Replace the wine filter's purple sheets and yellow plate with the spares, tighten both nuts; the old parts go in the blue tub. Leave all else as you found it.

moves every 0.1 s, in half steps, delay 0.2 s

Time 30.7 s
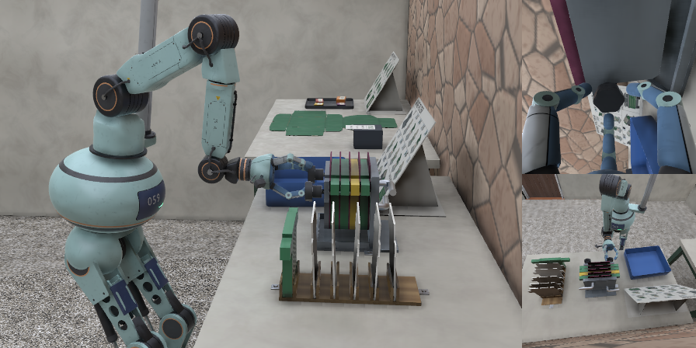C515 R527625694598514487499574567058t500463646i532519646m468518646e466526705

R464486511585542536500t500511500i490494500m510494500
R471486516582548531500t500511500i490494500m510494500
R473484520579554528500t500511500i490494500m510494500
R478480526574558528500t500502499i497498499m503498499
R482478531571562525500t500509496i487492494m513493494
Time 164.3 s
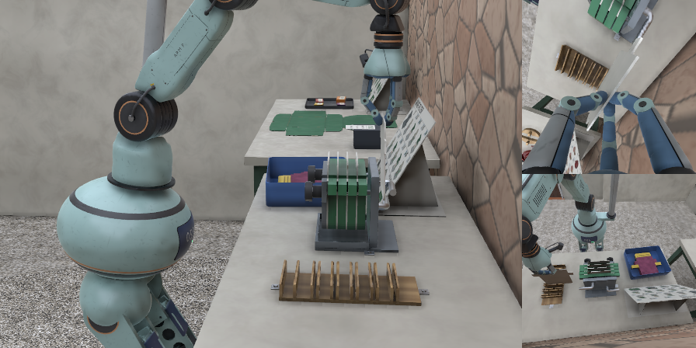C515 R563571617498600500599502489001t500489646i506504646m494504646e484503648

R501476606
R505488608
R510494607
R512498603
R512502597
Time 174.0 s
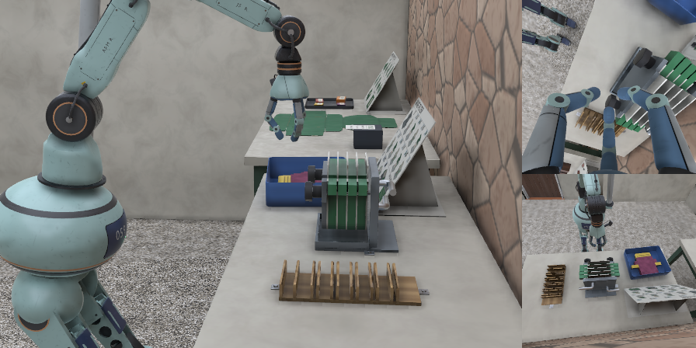C515 R516593676500600500599500489030t500477646i520512646m480511647e435498672

R491500492500486490500t500488500i511506500m489506500
R481502482498470478500t500486500i513507500m488507500
R474504472494454469500
R470508468489442460500i505503500
R473514468483436458500t500499500
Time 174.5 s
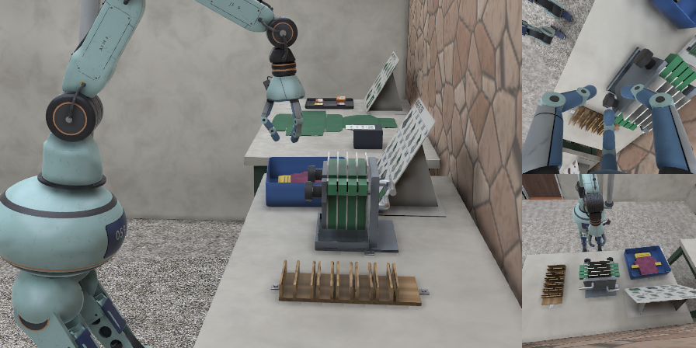C515 R514594674508600500600492501047t500468647i527516647m473515647e430495671

R475518471475438458500
R478522474469442460500
R482526476469448463500
R487530480479472463500
R493536481487490464500
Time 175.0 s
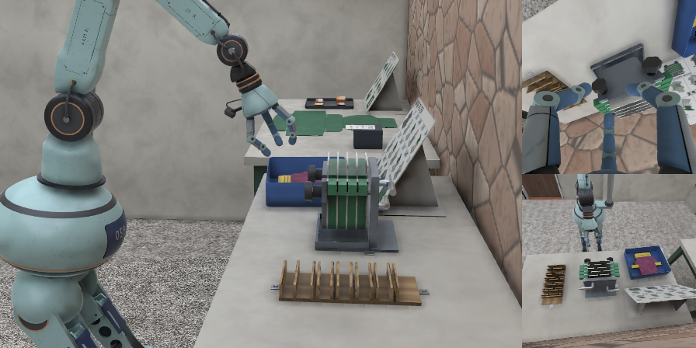C515 R508598666545589498574464557058t500463646i532519646m468518647e412488669

R497538482477480467500
R507540482457464470500
R525544483445456472500
R542550485441456472500
R541550488436460473500
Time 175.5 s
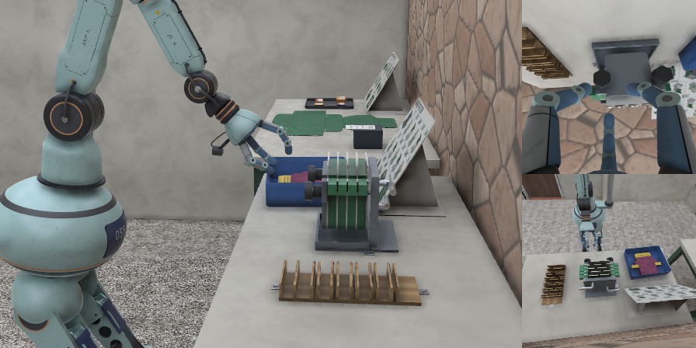C515 R507607661572570494542464583058t500463646i532519646m468518647e417490668

R533548490434462473500
R521542491432466474500
R511538494428470472500
R500532497425474472500
R492526499424478470500
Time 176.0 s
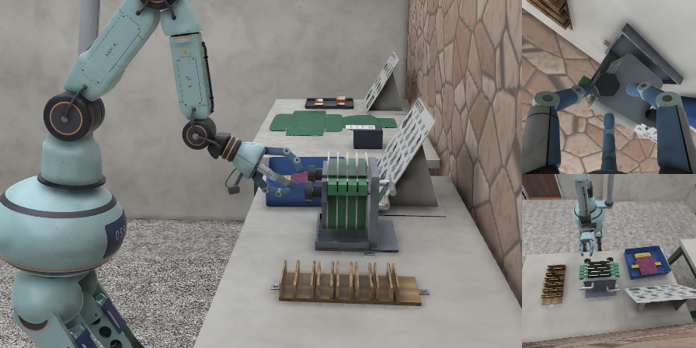C515 R517620657589545491502517599058t500463646i532519646m468518647e445506665

R481518502422482472500
R477512503425488472500
R484508502438492472500
R496506501454496477500
R503504500476500486500
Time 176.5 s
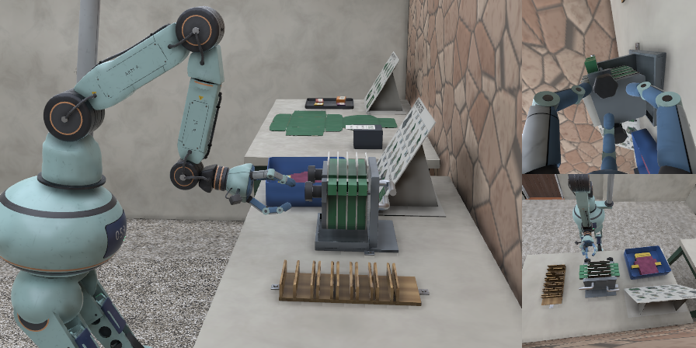C515 R514624657598513489497578562058t500463646i532519646m468518647e466530663

R503502500
R500500500499500498500
hold
hold
hold
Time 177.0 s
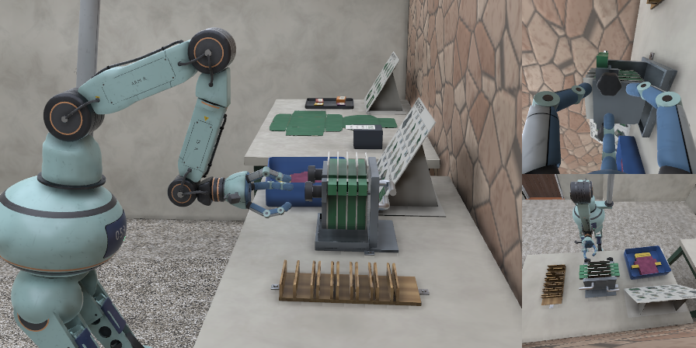C515 R513625657599500489505590544058t500463646i532519646m468518647e471540662

hold
hold
R503500500
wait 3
R518502497
R536502495
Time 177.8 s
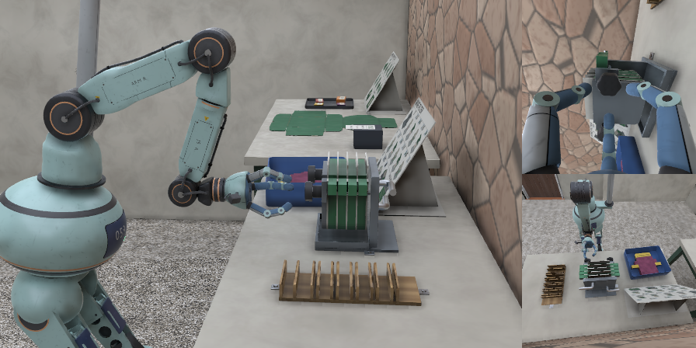C515 R514625657599500489505590544058t500463646i532519646m468518647e471540662

R544500494
R541500494
R536500495
R530500497t500506500i495497500m505497500
R517500499t500512500i490494500m510494500
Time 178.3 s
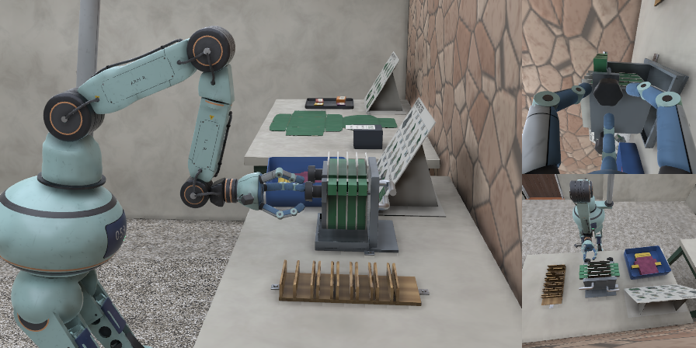C515 R523625656599500489505590544058t500463646i532519646m468518647e470539662

Rt500512500i490494500m510494500
Rt500503500i499499500m502499500
Rt500505497i494496497m506497497
Rt500515493i483489491m517490491
Rt500523489i473484484m526485484
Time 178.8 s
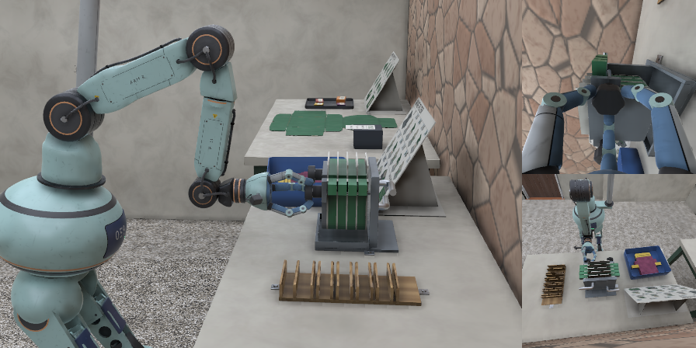C515 R526625655599500489505590544042t500470648i525515647m475514647e470539662

Ri475486486m524486486
hold
Ri476486486
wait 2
R498500501549498495500
R498498501595498489500
R498498501613500489500
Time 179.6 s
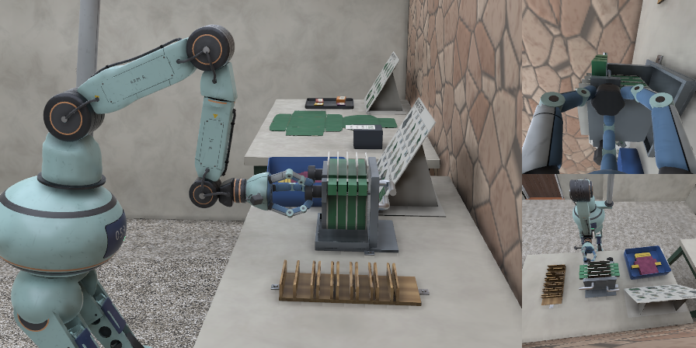C515 R527625655599500489505587548039t500471646i523514645m478513645e470538662

R498498501614500488500
R498498501613498486500
R500498500614498488500i476485486m522485487
R499498498614498488500
R499498498614500488500
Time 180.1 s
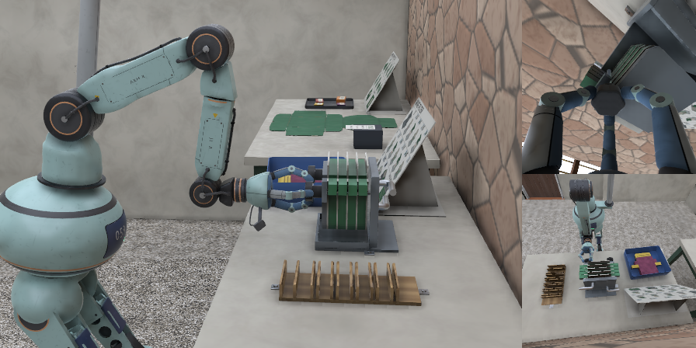C515 R527625655599500489511500599039t500471646i523514645m478514645e470538662

R499498498614500488500
R499498498613498486500
R499500498611498487500
R499500498614500488500
R499500498614500488500
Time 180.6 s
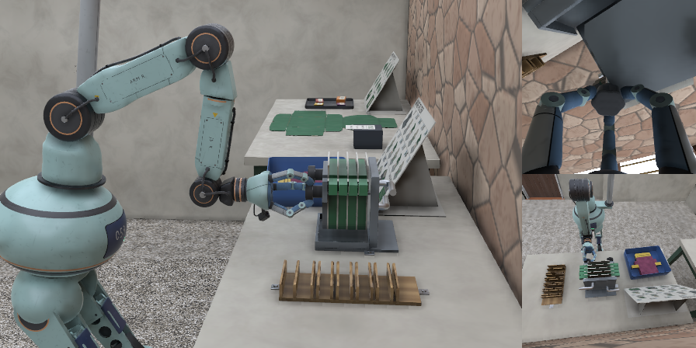C515 R527624655599500489505411546039t500471646i523514645m478513645e470538661

R499500498614500488500
R499500498613500486500
R499502498613500486500
R499502498613498486500
R499502498614498488500
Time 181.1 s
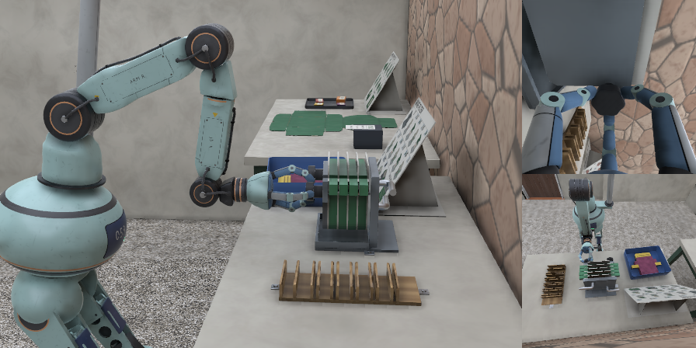C515 R527625655599500489493424435039t500471646i523514645m478513645e470538661

R499502498613500489500m522484487
R499502498614500488500
R498504501611500487500
R498502501611500487500
R498502501614500488500
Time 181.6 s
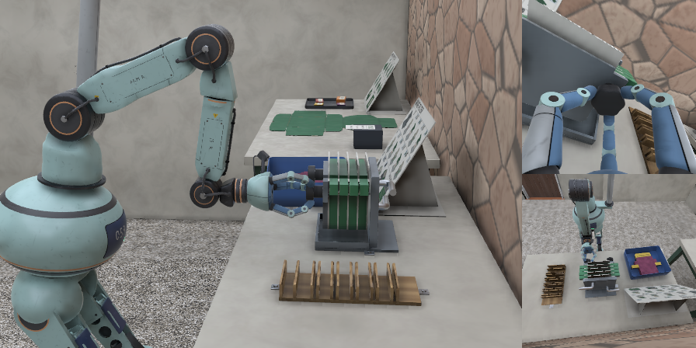C515 R527625655599500489490512401039t500471646i523513645m477513645e470538661

R498502501611500487500
R500502503614500488500
R500502503605500489500t500517493i482488490m517488491
R498500501565500493500t500506499i493496498m506496498
R498500501523500497500t500499500i501501500m499501500
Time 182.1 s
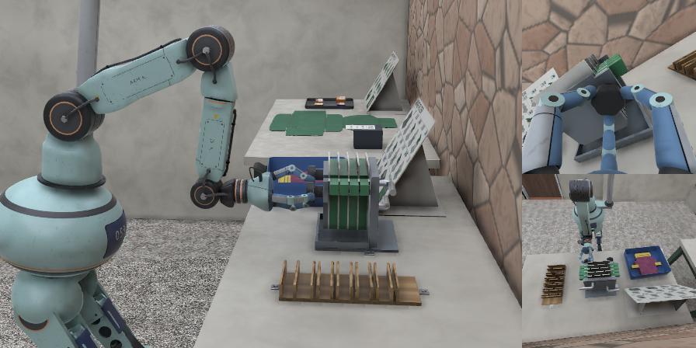C515 R527625655599500489497596472039t500471646i523513645m477513645e470539661

Rt500497500i502502500m497502500
Ri502502500
hold
Rt500499500
Ri502501500m497501500
R500500500493500501500i503501500m497502501
R499498498454500505500t500499500m497502501
